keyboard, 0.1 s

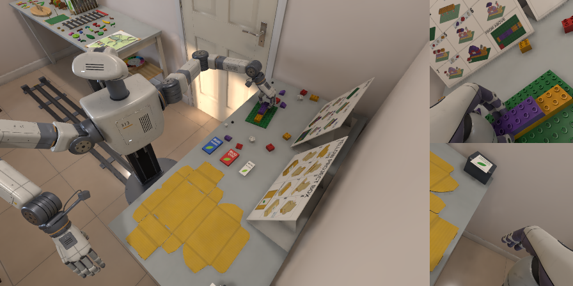R -420 800 189, 0 100 0, 66 0 -75, 96, tips 15 -12 123, 21 106 124, 4 106 125, -13 107 122, -28 104 102. L 272 884 987, 0 100 0, -86 0 51, 25, tips 15 -25 124, 23 -66 125, 6 -66 125, -10 -40 62, -21 -39 56. Base. Camera 930, -2 78 63, 100 2 0

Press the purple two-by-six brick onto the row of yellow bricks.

L> f3 x15
